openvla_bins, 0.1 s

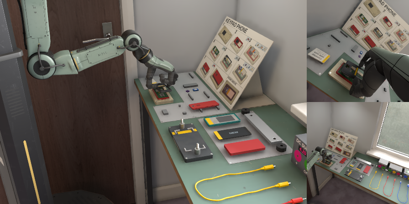R 36 -59 1505, 4 89 45, 96 -16 24, 26, tips 22 25 129, 22 88 130, 8 53 80, -13 50 71. Camera 667, -4 -89 -45

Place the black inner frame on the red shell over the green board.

127 130 129 128 131 130 25 128 128 128 128 128 128 128 128 128 128 128 128
